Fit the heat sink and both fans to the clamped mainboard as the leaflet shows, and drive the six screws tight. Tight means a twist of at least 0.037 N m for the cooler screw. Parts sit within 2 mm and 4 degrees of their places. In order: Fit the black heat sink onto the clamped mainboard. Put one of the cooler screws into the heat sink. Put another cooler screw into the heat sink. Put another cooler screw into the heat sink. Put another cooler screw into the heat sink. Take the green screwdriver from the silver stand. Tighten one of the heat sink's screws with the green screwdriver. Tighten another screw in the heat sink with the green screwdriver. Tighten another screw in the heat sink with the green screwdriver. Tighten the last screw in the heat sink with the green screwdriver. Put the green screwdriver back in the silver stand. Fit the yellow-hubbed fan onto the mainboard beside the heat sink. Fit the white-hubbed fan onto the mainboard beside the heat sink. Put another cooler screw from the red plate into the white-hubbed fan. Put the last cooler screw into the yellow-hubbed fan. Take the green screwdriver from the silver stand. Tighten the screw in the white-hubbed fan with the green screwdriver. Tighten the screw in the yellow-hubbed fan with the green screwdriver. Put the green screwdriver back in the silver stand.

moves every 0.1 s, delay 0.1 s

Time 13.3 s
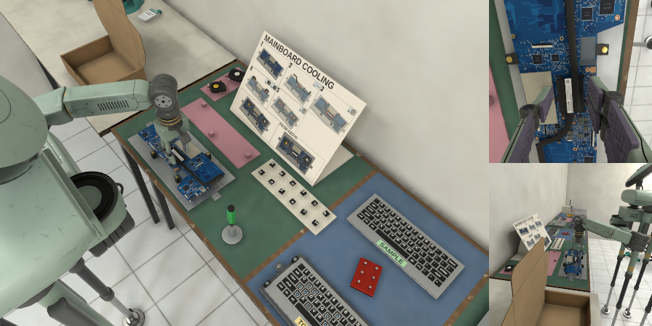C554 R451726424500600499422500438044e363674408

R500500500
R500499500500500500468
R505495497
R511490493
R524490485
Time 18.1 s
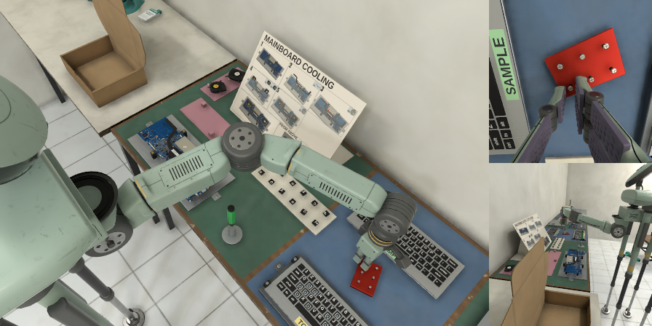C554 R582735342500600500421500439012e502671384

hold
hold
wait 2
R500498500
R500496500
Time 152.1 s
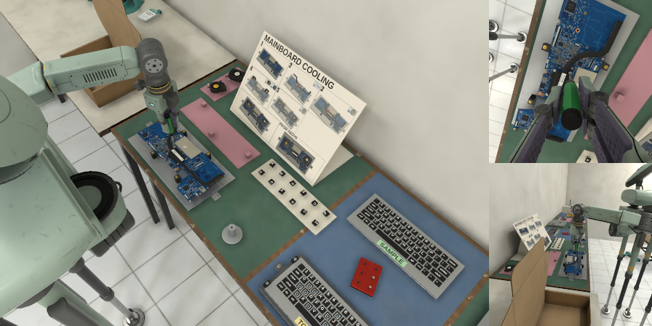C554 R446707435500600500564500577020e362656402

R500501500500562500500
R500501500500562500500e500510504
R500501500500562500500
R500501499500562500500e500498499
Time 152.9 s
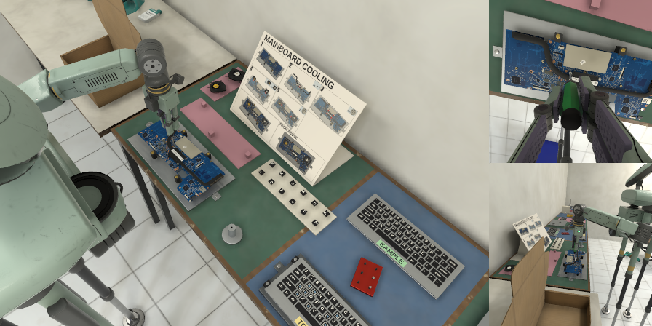C554 R446707435500600500566500424020e362662404

R500501500500563500500e501504502
R500501500500563500500e500497499
R500501500500561500500e501502501
R500501500500561500500e500498499
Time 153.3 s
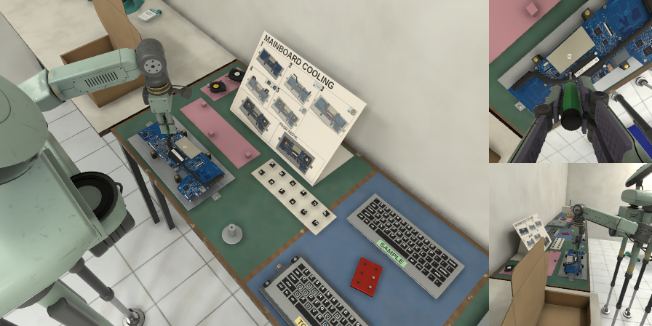C554 R446707435500600500483500401020e362662404

R500501500500561500500e501504502
R500501500500562500500e500498499
R500501500500562500500e501504502
R500501500500563500500e500498499
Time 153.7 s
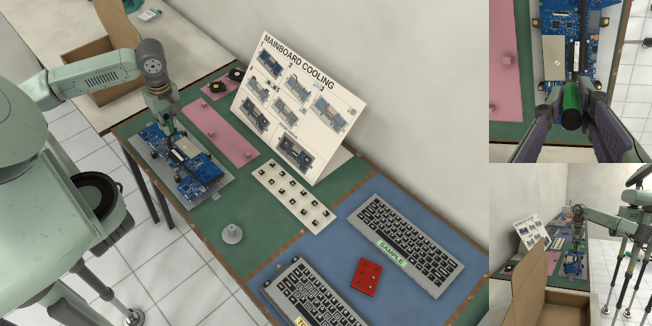C554 R446707435500600500414500449020e362662404

R500501500500562500500e501503502
R500500500500558500500e500495498
R500498500500535500500e501491497
R500496500500507500500
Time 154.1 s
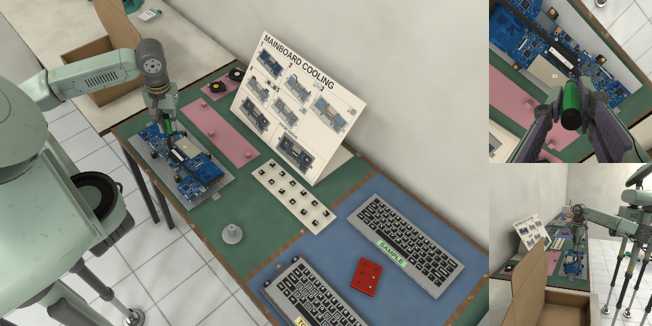C554 R446707435500600500404500528020e362661403

R500496500500474501500
R500498500500452500500e501487495
R500500500500442500500
R500500500500439500500e501484493
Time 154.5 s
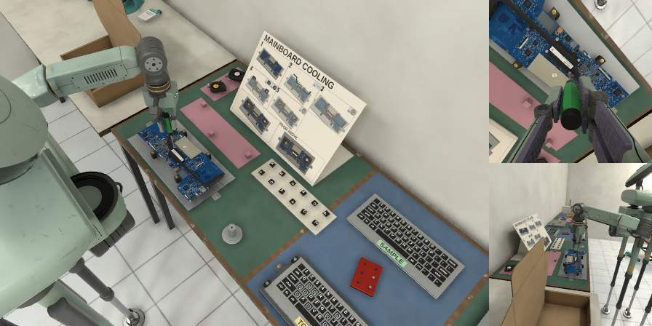C554 R446706435500600500401500487020e362655401

R500500500500439500500e501491496
R500500500500438500500e500500500
R500500500500438500500e500500500
R501499500500439500500e500499500
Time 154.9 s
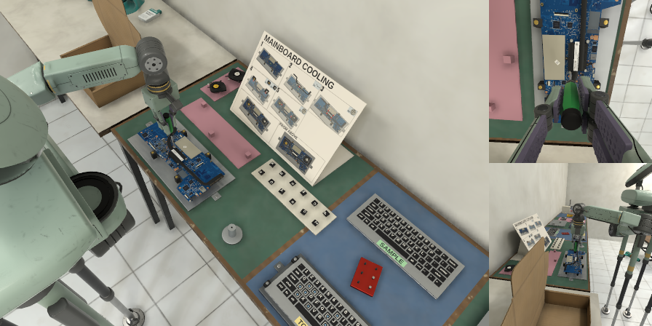C554 R446706435500600500445500417020e363653400

R501500500500438500500e500496498
R500500500500439500500e499502500
R500500500500438500500e500499499
R500500500500440500500e500502501
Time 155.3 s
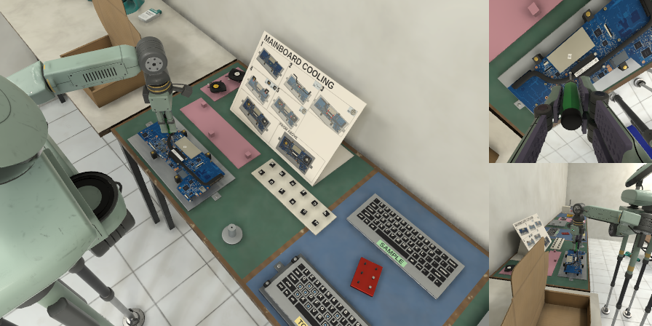C554 R446706435500600500528500404020e363652400

R500500500500438500500e500501501
R500500500500438500500e501501501
R500500500500438500500e501502501
R500500500500439500500e501497499
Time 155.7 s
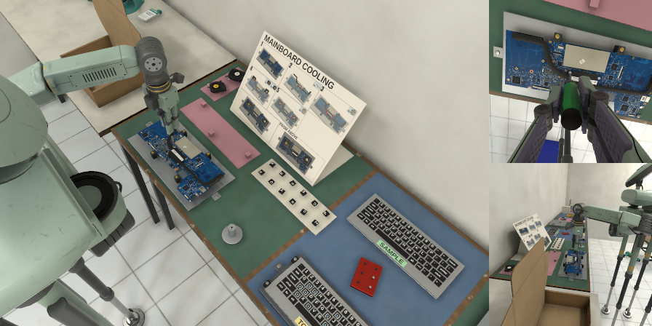C554 R446706435500600500591500458020e362653400

R500500501500438500500e501499500
R500500501500438500500e501496499
R500500500500438500500e501498499
R500499500500439500500e500501501
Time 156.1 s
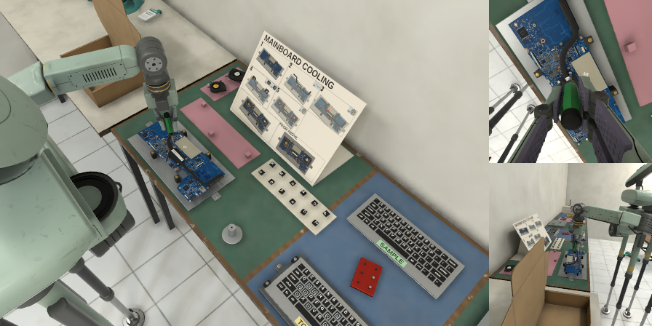C554 R446706435500600500591500542020e363651400

R500500500500438500500e500504502
R500500500500442500500e500503502
R500500500499462500500
R500500500500485500500
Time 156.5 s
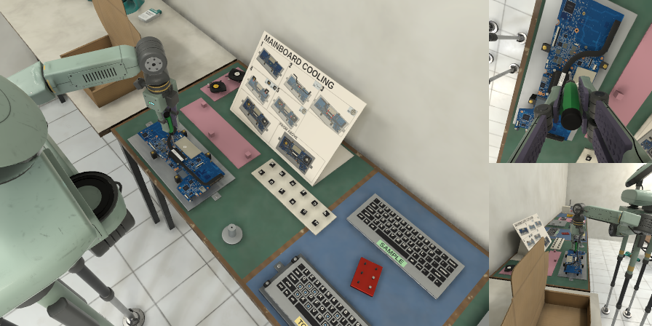C554 R446706435500600500531500595020e363653400

hold
R500500500500500500500
R500500500
R500502500
